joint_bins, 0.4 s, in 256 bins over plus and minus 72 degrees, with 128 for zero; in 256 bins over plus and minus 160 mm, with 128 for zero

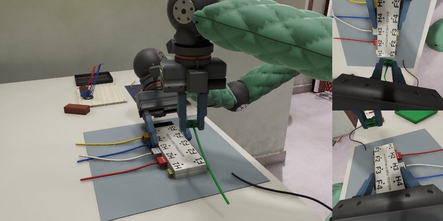R joints 46 28 -24 87 -98 87 -48, 907 -183 28, 14 75 -64, 98 -19 0, 69. L joints 83 10 -70 69 -104 104 -55, 920 -83 109, 0 0 -100, -93 36 0, 23. Torso joints 516. Camera 1218 361 362, -44 -81 -39, -87 49 -2

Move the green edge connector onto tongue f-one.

128 128 128 128 128 128 128 138 123 133 133 144 126 133 210 0 127
